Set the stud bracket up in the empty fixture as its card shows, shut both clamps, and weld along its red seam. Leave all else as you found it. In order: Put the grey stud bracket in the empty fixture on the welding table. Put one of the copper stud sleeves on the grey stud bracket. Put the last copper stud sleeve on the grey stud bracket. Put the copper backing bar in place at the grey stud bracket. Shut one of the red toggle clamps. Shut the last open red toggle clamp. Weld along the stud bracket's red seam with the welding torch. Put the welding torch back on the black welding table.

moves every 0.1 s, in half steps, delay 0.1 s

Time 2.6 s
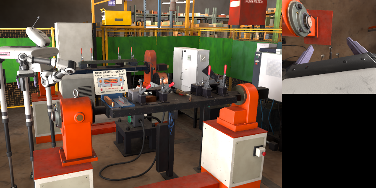C514 R282615757518594470421496439110e354582803

hold
R500494500
R500480500e500482500
R500466500e500464500
R500460500e500456500
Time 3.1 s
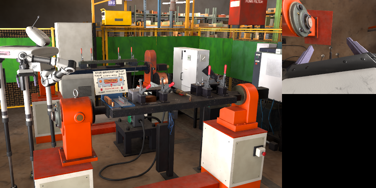C514 R282612757518594470421496439110e354581804

R500466500e502462499
R500478500
hold
hold
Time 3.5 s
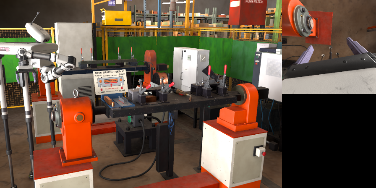C514 R281606757518594470421496439110e354573803

hold
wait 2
B498499503
B495496508
B491493514
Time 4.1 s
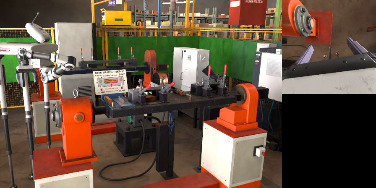C514 R282606757518594470421496439110e354573804

B488489519
B484486524
B481484530
B478481535
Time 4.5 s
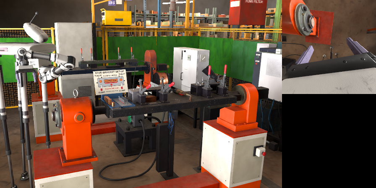C514 R282606757519594471424496435110e351573808

B475478540
B472475545
B469473550
B467470554
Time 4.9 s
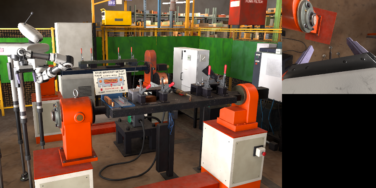C514 R282606758523594474433496426110e345573816

B464467558
B462465562
B460463566
B458461570
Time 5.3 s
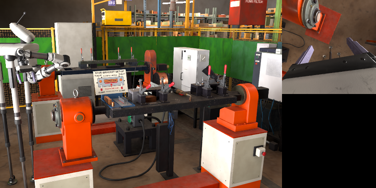C514 R282606759528594479449496414110e331573830

B456459573
B455458575
B454457577
B452455579
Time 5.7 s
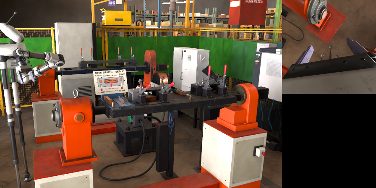C514 R283606760531594484466496406110e318573839

B451454581
B451453582
B450453583
B450453583
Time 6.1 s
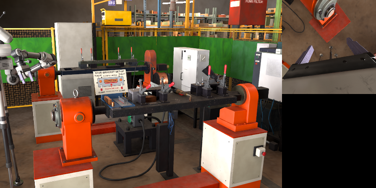C514 R282606761534594492490496401110e298573846

B450453583
B450452583
B450453582
B451454581
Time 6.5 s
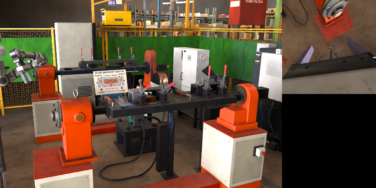C514 R282606763535594501515496401110e276573849

B452455580
B453455579
B454457576
B456459573
